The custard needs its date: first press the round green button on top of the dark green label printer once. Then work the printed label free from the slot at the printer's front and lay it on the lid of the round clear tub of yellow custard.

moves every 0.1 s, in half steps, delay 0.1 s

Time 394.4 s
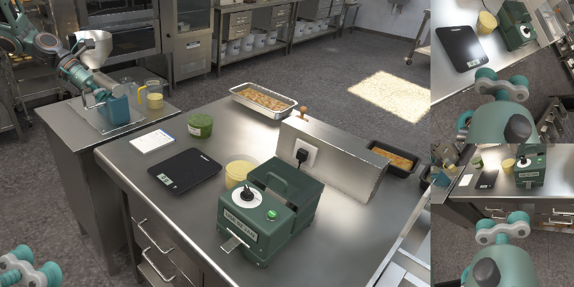C535 R449586306534552579590506457040e411528194 L429594439578558477500464407040e386501417

hold
L511502493504502499500
L529506481510506500500
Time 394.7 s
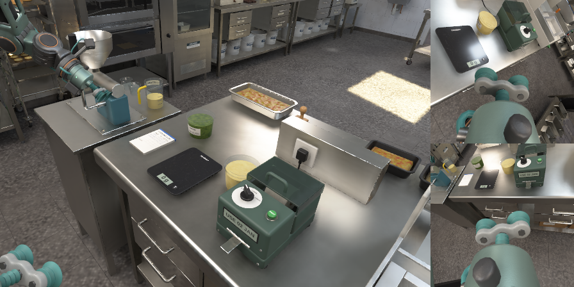C535 R449586306534552579590506457040e411528194 L429594439578558477500464407040e386501417

L551508470516510500500
L569512458523512501500
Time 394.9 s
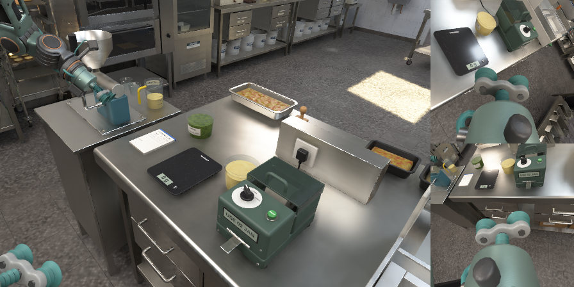C535 R449586306534552578590506457040e411528194 L433595436577559478497469405040e388500416

L579514452527514500500
L585514448527516500500
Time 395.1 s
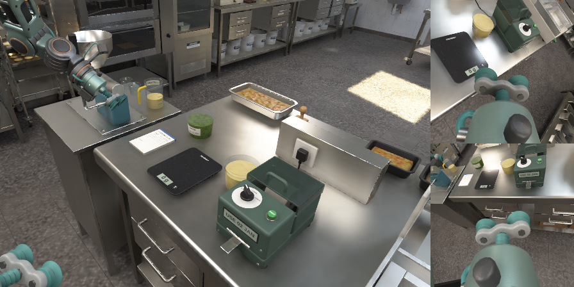C535 R449586306534552578590506457040e411528194 L441597432576562480492478403040e394500411

L587516448527516500500e578510427
L587516448529518502500e578516417
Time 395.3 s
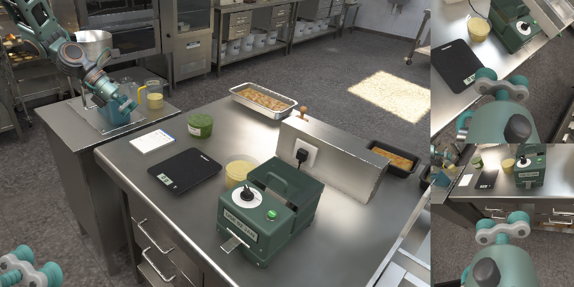C535 R449586306534552579590506456040e411528194 L451598426575564481486488402040e402501405

L588516446529518502500e570518411
L588514446529518500500e564522408
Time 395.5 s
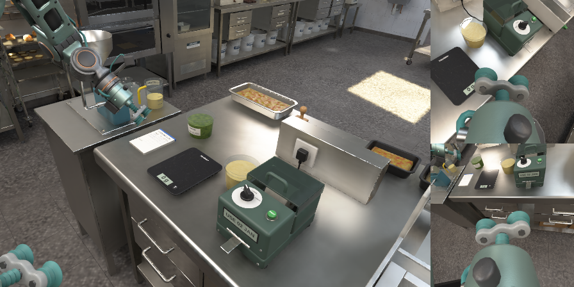C535 R449586306534552578590506457040e411528194 L460600421573567483479498402040e411502396

L588514446527518500500e557528405
L587514448527518502500e549532405
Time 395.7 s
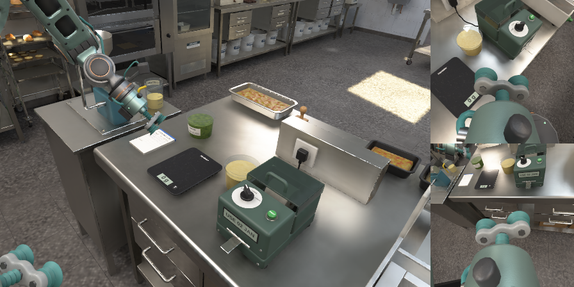C535 R449586306534552578590506457040e411528194 L470602415571569485472509404040e418505386

L587514448527520502500e541536407
L587514448527520502500
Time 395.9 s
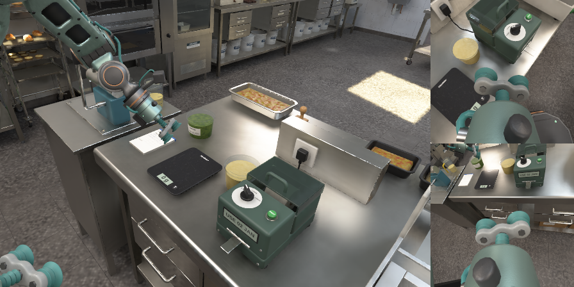C535 R449586305534552578590506457040e411528194 L480604409570571487465518408040e424508376

L587516448527520502500e523530429
L589514447527520502500e509514459
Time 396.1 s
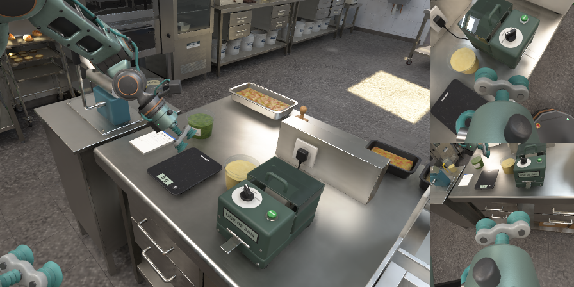C535 R449586306534552579590506457040e411528194 L489606404568573489458526413040e428513366

L587514450528520504500e502506483
L585514450528520504500e505506497
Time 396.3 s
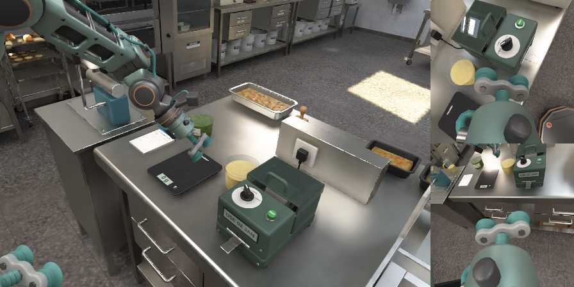C535 R449586305534552579590506457040e411528194 L499607398566575491451534420040e430515362

L587512450526520505500e514516497
L587512450526520505500e521524495
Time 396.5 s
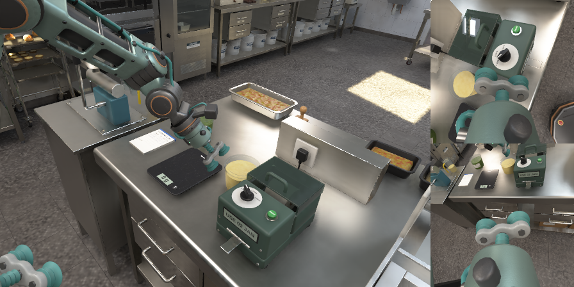C535 R449586306534552579590506457040e411528194 L509609392564577493444540428040e430516361

L585512450525520503500e525528501
L580512454523520503500e528532498
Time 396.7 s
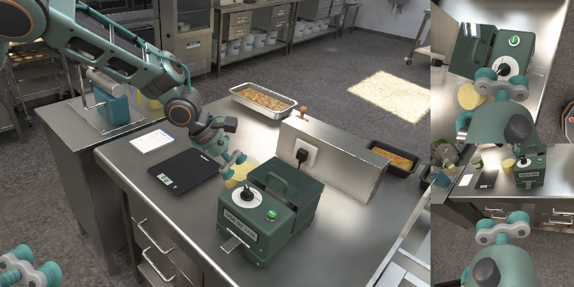C535 R449586306534552579590506457040e411528194 L518611387562579496437546437040e433518361

L564508463519516504500
L546506475513512503500
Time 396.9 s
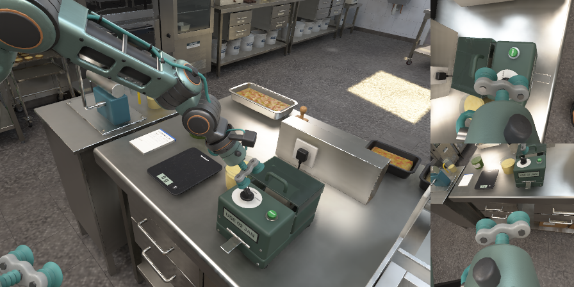C535 R449586305534552579590506457040e411528194 L527612382560580498432549445040e436522361

L528502486508506500500
hold
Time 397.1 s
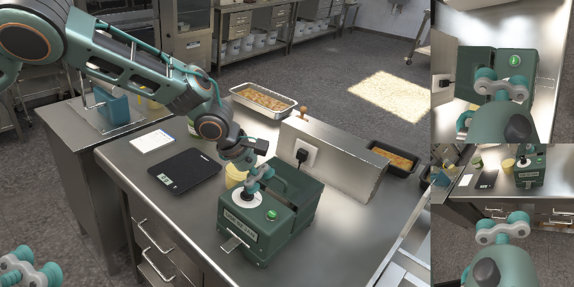C535 R449586305534552579590506457040e412528194 L531613380559581499430551450040e438526360

hold
hold
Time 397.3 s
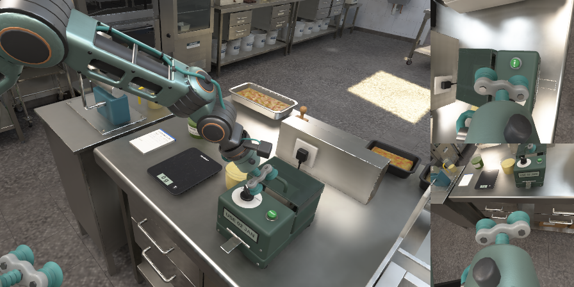C535 R449586305534552579590506457040e412528194 L532613379559581500430551451040e439526359

hold
hold
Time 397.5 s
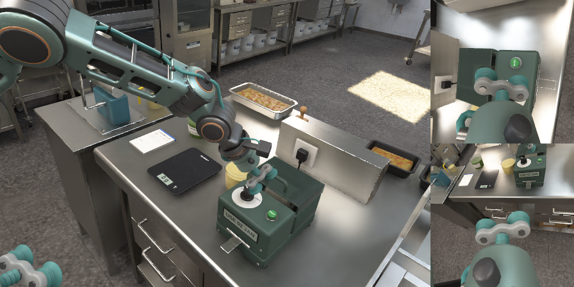C535 R449586306534552579590506457040e412528194 L532613379559580500430551451040e439526359

L500500502
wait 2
L502502500
L514512499
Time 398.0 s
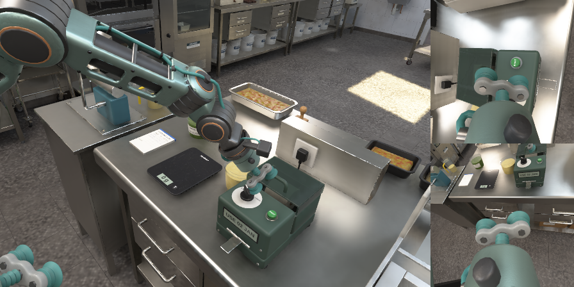C535 R449586306534552579590506457040e412528194 L532613379559580500430552450040e439526359

L528524498
L544536496500502500500
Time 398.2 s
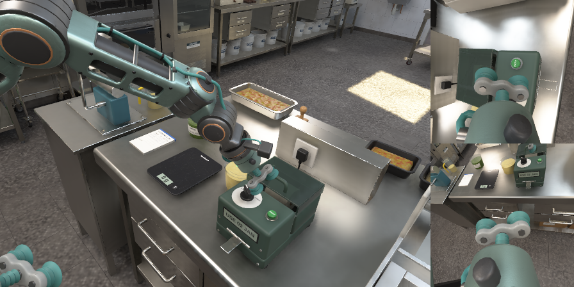C535 R449586305534551579590506457040e412528194 L533614379559580500430551450040e440528359

L554546494
L552548495
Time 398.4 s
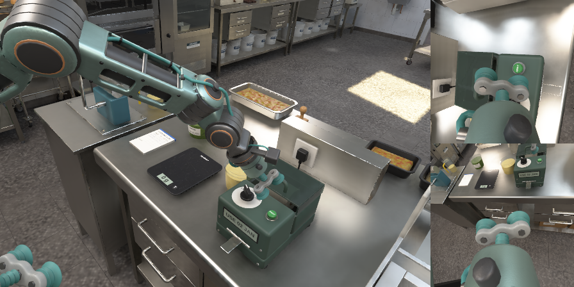C535 R449586305534551579590506457040e411528194 L538617379559581500430551451040e443532361

L544544494
L524536497
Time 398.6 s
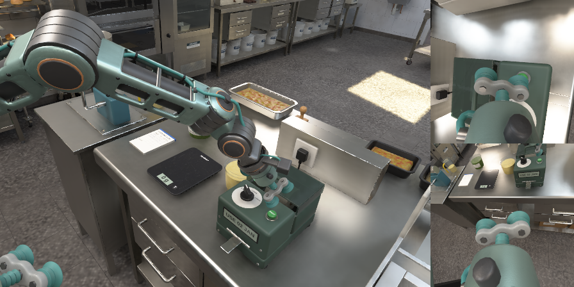C535 R449586306534552579590506457040e411528194 L544623379559581499429551451040e447539363

L508528498
L500520498
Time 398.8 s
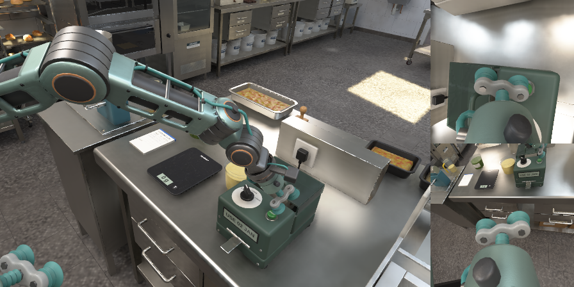C535 R449586306534552579590506457040e411528194 L547627378559581500429551451040e450544365

L498518498
L498520500
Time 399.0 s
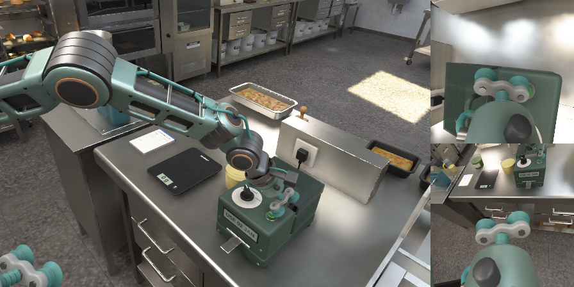C535 R449586306534552579590506457040e412528194 L547629378559580500430552451040e450546365

L500520500
hold
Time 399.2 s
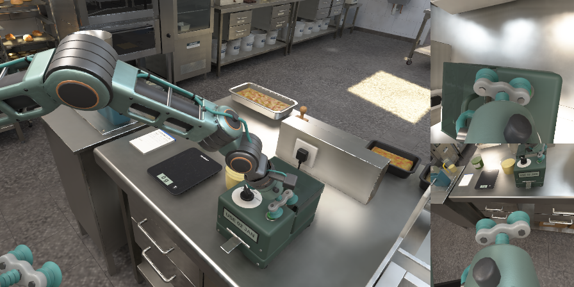C535 R449586305534551579590506457040e412528194 L547631378559580500430552451040e451547365

hold
hold
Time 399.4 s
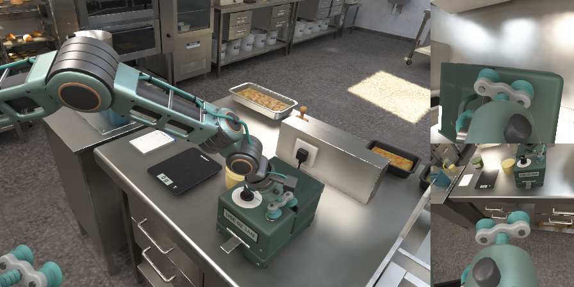C535 R449586305534552579590506457040e412528194 L547632378559581500430551451040e451547365

L492484502e494488491
L484464502e485468487
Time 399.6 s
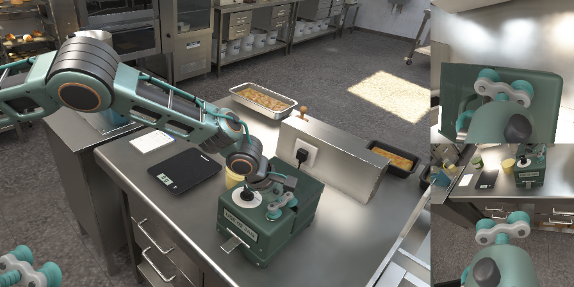C535 R449586305534552579590506457040e412528194 L547632378559581499430551451040e451547365

L460454495500500500500e473444479
L434456488498500502500e462430469
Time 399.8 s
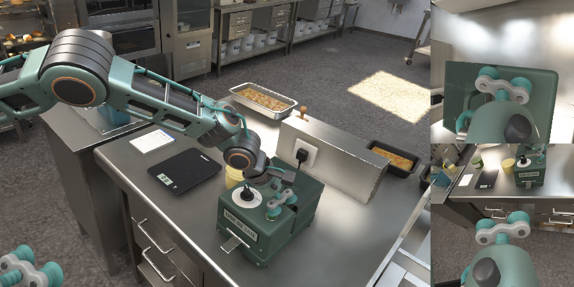C535 R449586306534552579590507457040e411529194 L545627378559581499430551451040e449544364

L410474483499500504500e457428473
L398494482499500504500e455430483
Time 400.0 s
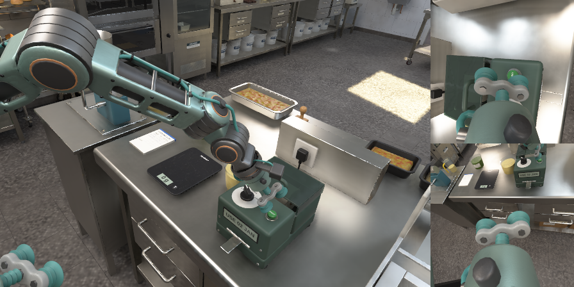C535 R449586306534552579590506457040e411528194 L536623376558581499429550451040e445537360

L395506478499500506500e454434496
L397510480500500508500e459442507
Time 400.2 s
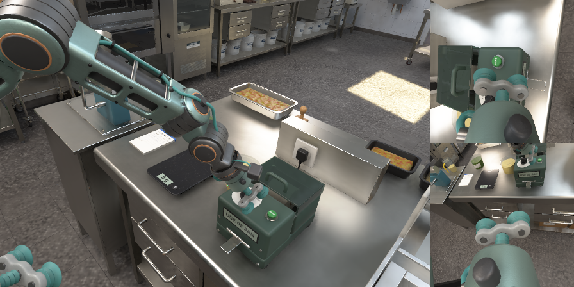C535 R449586305534551579590506457040e411528194 L525623374557582498428549450040e440529358

L402526481500500508500e470460511
L412546481497500507500e487484499
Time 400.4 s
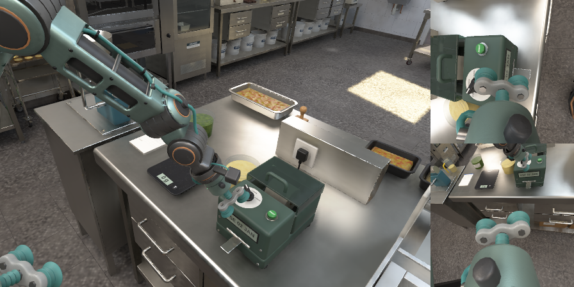C535 R449586306534552579590507457040e411528194 L514624371555583498427547451040e436522359

L442568486497500507500
L474582492499500506500
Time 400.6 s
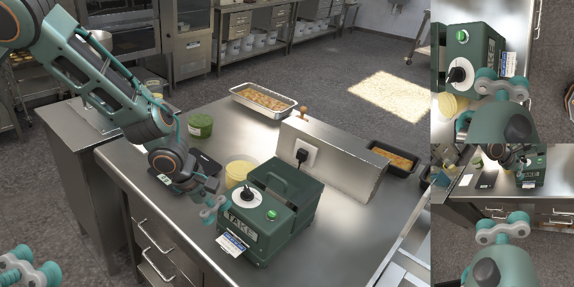C535 R449586306534551579590506457040e411528194 L505630369553585497426545450040e434520359

L493574497
L500552500
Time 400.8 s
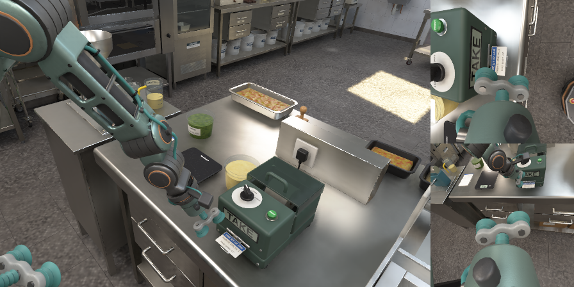C535 R449586305534551579590506457040e411528194 L503639368552586497425544450040e437525358

L498526500500500502500
hold
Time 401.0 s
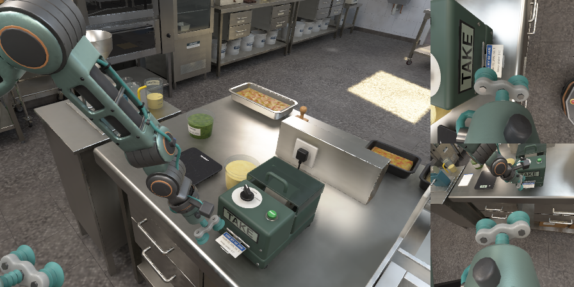C535 R450586306534552579590507457040e411528194 L503644368551586497425543450040e440529358

hold
hold
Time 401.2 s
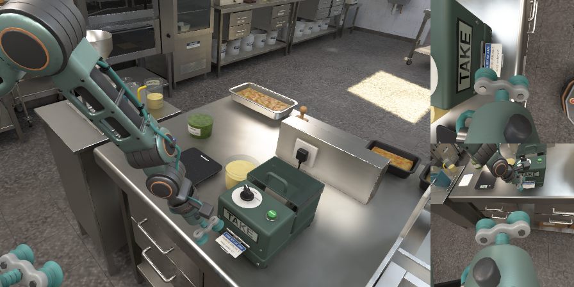C535 R449586306534552579590506457040e412528194 L503644368551586498425543450040e441529358

hold
hold
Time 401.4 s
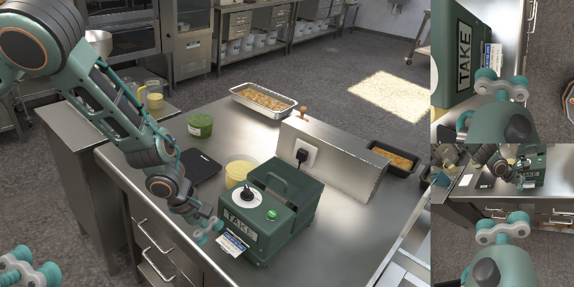C535 R449586305534551579590506457040e412528194 L503644368551586498425543450040e441529358

hold
L502500500
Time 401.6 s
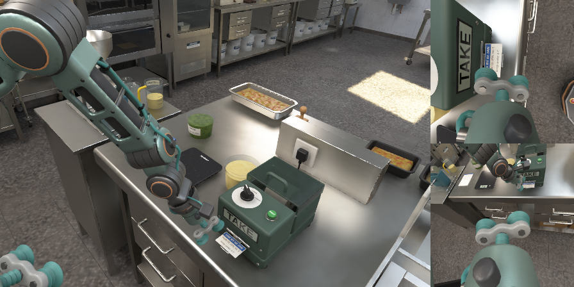C535 R449586306534552579590506457040e412528194 L503644368551586498425543450040e441529358

hold
L500500500
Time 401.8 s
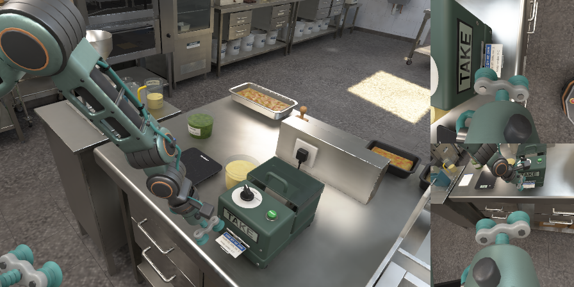C535 R449586306534552579590506457040e412528194 L503644368551586498425543450040e441530358

hold
hold
L502504500500502508500
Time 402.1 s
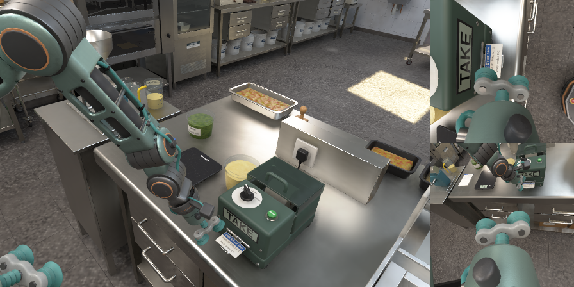C535 R449586305534552579590506457040e412528194 L503644368551586498425543450040e441530358

L506506499498502517500
L510510500497500525500
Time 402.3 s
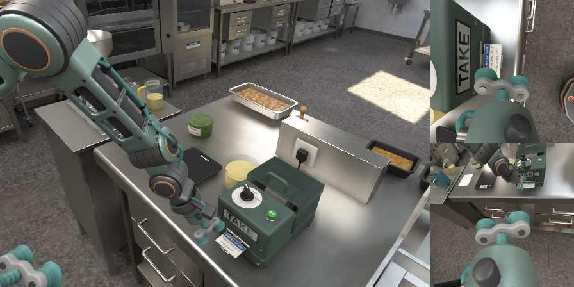C535 R449586305534551579590506457040e412528194 L503645368547588497422540451040e441530359

L512514499499500531500
L512516499498502535500
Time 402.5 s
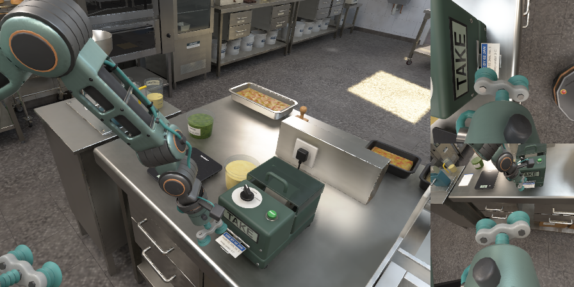C535 R449586305534552579590506457040e412528194 L505646368538593496419531450040e442531361

L512516499498502535500
L514516499498502535500
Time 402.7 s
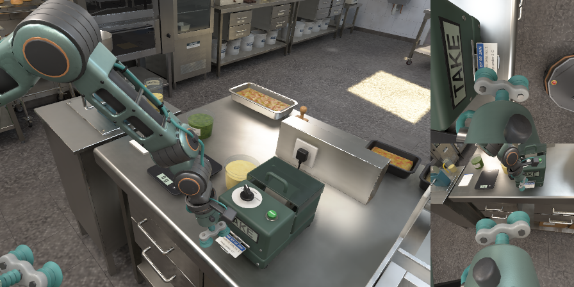C535 R449586305534552579590506457040e412528194 L506648368525597495415519451040e444534363

L514516499498502537500
L514516499498500535500
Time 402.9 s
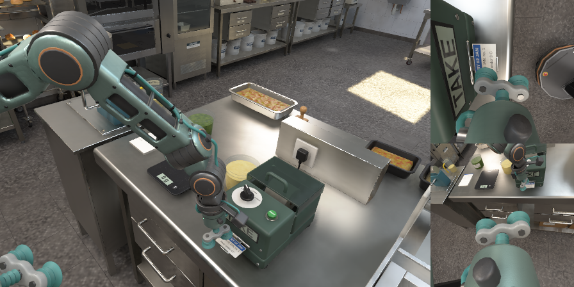C535 R449586305534552579590506457040e412528194 L508650368511599494413507451040e447538366

R500500500 L512518499499500533500
L508524500500502527500
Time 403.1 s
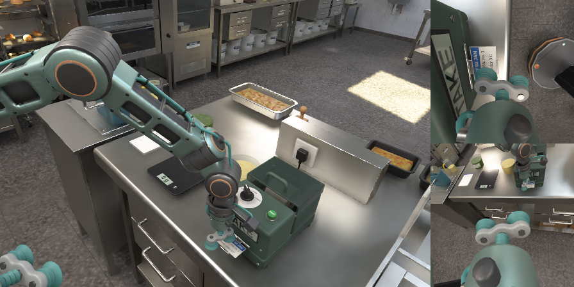C535 R449586305534552579590506457040e411528194 L509652368498600493413495451040e450544369

L504530499498502519500
L502526500498500509500
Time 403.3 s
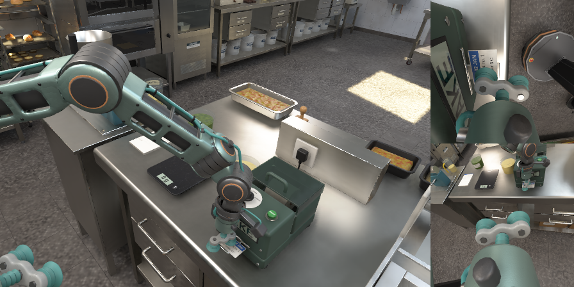C535 R449586305534552579590506457040e411528194 L510655368489599492414486452040e453551371

L500520500
L500516498
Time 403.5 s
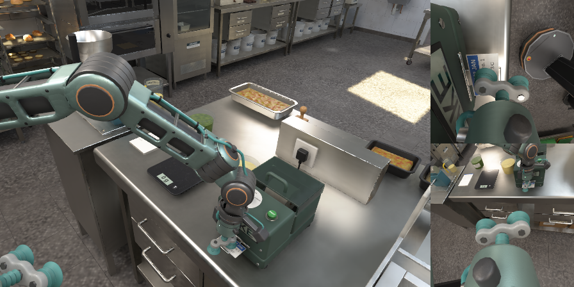C535 R449586306534552579590506457040e411528194 L511657368486599492414484452040e454555372

L500514498
L500508500
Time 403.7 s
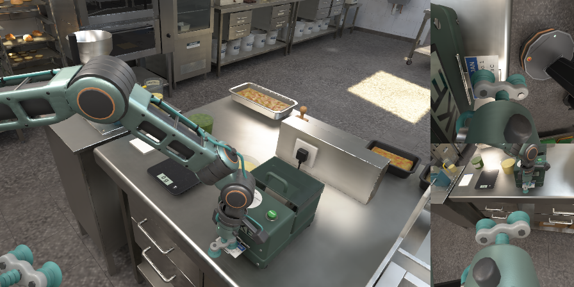C535 R449586305534552579590506457040e411528194 L510659368486599492414484452040e454557372

hold
hold
